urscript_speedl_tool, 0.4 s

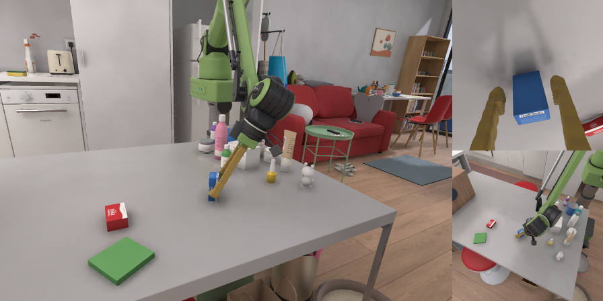R -8 293 591, -46 89 2, -5 -1 -100, 63. Camera 328, 2 32 95, 100 -5 0

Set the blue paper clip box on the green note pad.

speedl(in_tool([-0.012, -0.001, 0.007, -0.01, 0.71, -0.01]), a=5)
rq_move(88)
